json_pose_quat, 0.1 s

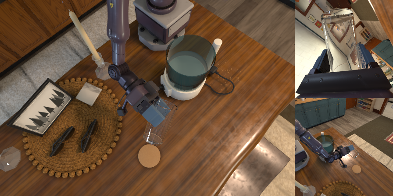R 368 363 252, 0 98 -21, -56 -17 -81, 69. Camera 462 451 743, -20 -30 -93, -72 69 -6
{"arm": {"position": [0.368, 0.363, 0.252], "rotation": [0.601, -0.745, 0.228, 0.180], "gripper": 0.069}}

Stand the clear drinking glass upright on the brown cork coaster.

{"arm": {"position": [0.385, 0.370, 0.237], "rotation": [0.577, -0.734, 0.290, 0.211], "gripper": 0.060}}
